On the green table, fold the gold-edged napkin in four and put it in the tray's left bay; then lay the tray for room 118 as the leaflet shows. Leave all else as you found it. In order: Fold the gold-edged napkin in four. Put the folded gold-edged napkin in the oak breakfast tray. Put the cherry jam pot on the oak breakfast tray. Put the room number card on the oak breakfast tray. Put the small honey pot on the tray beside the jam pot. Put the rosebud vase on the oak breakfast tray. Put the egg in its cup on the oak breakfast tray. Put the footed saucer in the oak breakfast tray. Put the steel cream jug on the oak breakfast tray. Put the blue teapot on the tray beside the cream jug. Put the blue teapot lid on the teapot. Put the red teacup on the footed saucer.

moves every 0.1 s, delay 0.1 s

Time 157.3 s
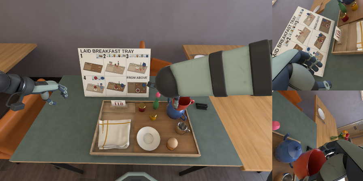C548 R546597322516598489560499580061t513501605i518574606m504575606r489570602e560509270 L419601324501600500437501423034t513484604i518438605m503437605r490437602e378561246 E500549

R502500499t499516500 B469549500
B472543501
B476536501
B483527500
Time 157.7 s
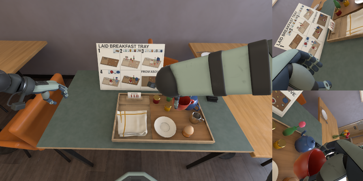C548 R547597322517598488560499580061t513501605i518574606m504574606r489570602e561509271 L420601325502600500437501423034t513484604i518438605m503437605r490437602e379561247 E500549

B490516499
hold
hold
hold
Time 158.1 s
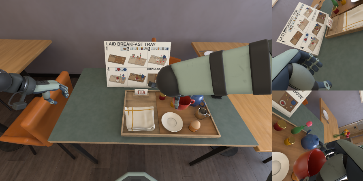C548 R548597323517598488560499580061t513501605i518573606m504574606r489570602e562509271 L420601325502600500437501423034t513484604i518438605m503437605r490437602e380560248 E500549

hold
hold
hold
hold
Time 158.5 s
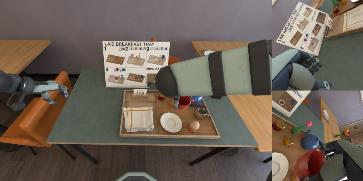C548 R546597322516598488560499580061t513501605i518573606m504574606r489570602e560509270 L419601324501600500437501423034t513484604i518438605m503437605r490437602e378561246 E500549

hold
hold
hold
R501508498
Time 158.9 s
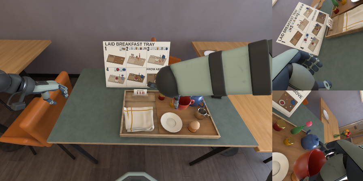C548 R547597322516598488560499580061t513501605i518573606m504574606r489570602e560509270 L419601324501600500437501423034t513484604i518438605m503437605r490437602e378561247 E500549

R502519498
R503532499
R503540500500501500500
R504544499
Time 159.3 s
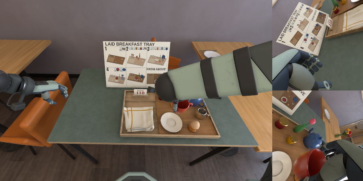C548 R547603322516598488560499580061t513501605i518573606m504574606r489570602e559512276 L419601324501600500437501423034t513484604i518438605m503437605r490437602e378561247 E500549

R503543498501501500500
R503538498
R503531498
R503523498
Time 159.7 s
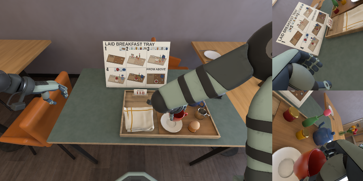C548 R548624321516598488561499579061t513501605i518573606m504574606r489570602e554522287 L419601324501600500437501423034t513484604i518438605m503437605r490437602e378561246 E500549

R502516499500500499500
R501508499
hold
hold
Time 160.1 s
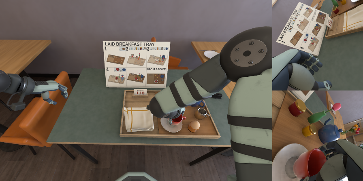C548 R548632321517598488561499579061t513501605i518573606m504574606r489570602e551527292 L419601324501600500437501423034t513484604i518438605m503437605r490437602e378561246 E500549

hold
R500501499502499502500
R499504499503497502500
R499506498502497501500
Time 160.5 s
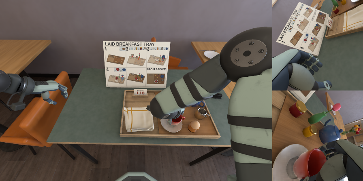C548 R548632321515598490561499580061t513501605i518573606m504574606r489570602e551527292 L419601324501600500437501423034t513484604i518438605m503437605r490437602e378561246 E500549

R499506499502498501500e501507506
R500506499
R501505499
R501503499
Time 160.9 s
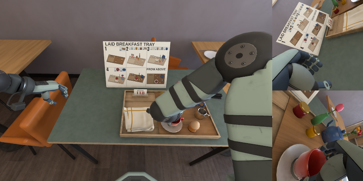C548 R547635321514599493558498581061t513501605i518573606m504574606r489570602e551529294 L419601324501600500437501423034t513484604i518438605m503437605r490437602e378561246 E500549

hold
hold
R501500499t499512501i499493500m500495500r501498500
Rt500504501i500498500m500498500r500499500
Rt500499500i500501500m500501500r500501500
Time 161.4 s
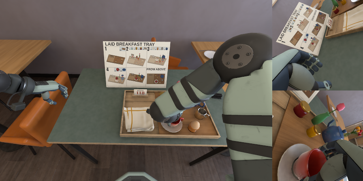C548 R547636321514599493558498581061t513501605i518573606m504574606r490570602e550530295 L419601324501600500437501423034t513484604i518438605m503437605r490437602e378561246 E500549

hold
Ri500501500m500501500r500501500
Rt500500501i500501500m500501500r500501500
Rt500498500i500503500m500503500r500503500
Rt500494499i500507501m500508500r500508500
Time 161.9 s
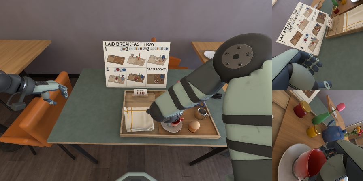C548 R547636321514599493558498581066t513498605i518576606m503576606r489572602e550530295 L419601324501600500437501423034t513484604i518438605m503437605r490437602e378561247 E500549

Rt500491498i500509500m500511500r500511500
Ri500507499r500512500
Rt500497499i500504499r500509500
Rt500501500
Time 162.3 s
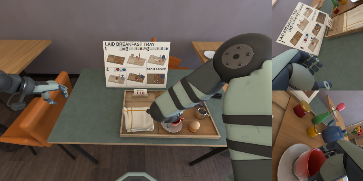C548 R547636321514599493558498581081t513489603i518585606m503587606r489583602e551530294 L419601324501600500437501423034t513484604i518438605m503437605r490437602e378561246 E500549

Rt500503501
hold
hold
R501489499
R501476498500499500500
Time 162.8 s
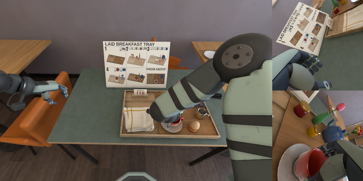C548 R547636321514599492558498581081t513491604i518587605m503588606r489588602e550530294 L419601324501600500437501423034t513484604i518438605m503437605r490437602e378561246 E500549

R505465498500495501500
R510458498500491502500
R514455499500486502500
R516456500500483502500
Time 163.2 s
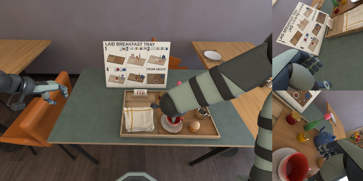C548 R550619321514599494550498587081t513492604i518587605m503588606r489588602e559519285 L419601324501600500437501423034t513484604i518438605m503437605r490437602e378561246 E500549

R517462500500482502500
R518471500500482503500e557500466
R518480500500481503500e561514474
R518486501500481502500e560525479
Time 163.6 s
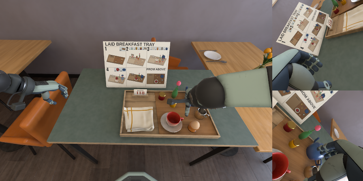C548 R556605322512599498529499596081t513492604i518587605m503588606r489588602e583513268 L419601324501600500437501423034t513484604i518438605m503437605r490437602e378561247 E500549

R518491501500481502500e556533481
R517493501500482502500e552539482
R517495501500482502500e547543483
R517497501500481502500e540546484
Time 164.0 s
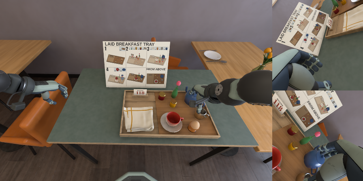C548 R565600324509600502498499600081t513492604i518587605m503588606r489588602e607527259 L419601324501600500437501423034t513484604i518438605m503437605r490437602e378561247 E500549

R517498501499481502500e532544486
R518498501499482502500e524541488
R518498501500482502500e519539489
R517499501500481502500e513532491
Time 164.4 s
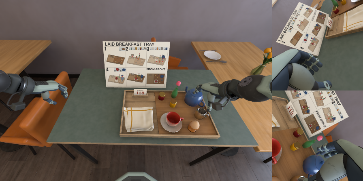C548 R572599325505600502471499596081t513492604i518587605m503588606r489588602e622546252 L419601324501600500437501423034t513484604i518438605m503437605r490437602e377561247 E500549

R517501501499481502500e509526494
R517502501499482502500e506521497
R516503501499484502500e503512498
R513503501500486501500
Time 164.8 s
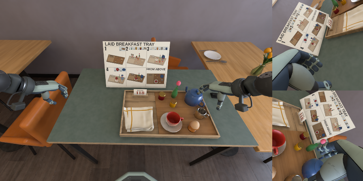C548 R580600326501600501446500584081t513492604i518587605m503588606r489588602e627559249 L419601324501600500437501423034t513484604i518438605m503437605r490437602e377561247 E500549

R510502500500489501500
R507502500500493501500
R503501499500497500500
hold
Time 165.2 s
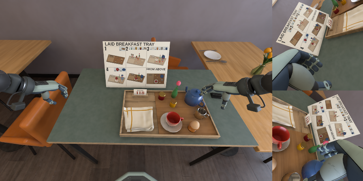C548 R584601326500600501435499576081t513492604i518587605m503588606r489588602e627561249 L419601324501600500437501423034t513484604i518438605m503437605r490437602e377561247 E500549

hold
hold
hold
hold
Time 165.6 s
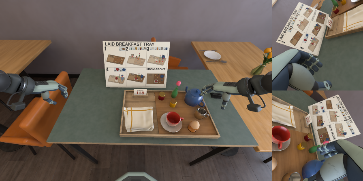C548 R584601326500600501434500576081t513492604i518587605m503588606r489588602e627561249 L419601324501600500437501423034t513484604i518438605m503437605r490437602e377561247 E500549

hold
hold
hold
hold
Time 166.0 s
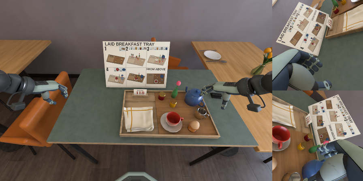C548 R584601326500600501435500576081t513492604i518587605m503588606r489588602e627561249 L419601324501600500437501423034t513484604i518438605m503437605r490437602e377561247 E500549

done
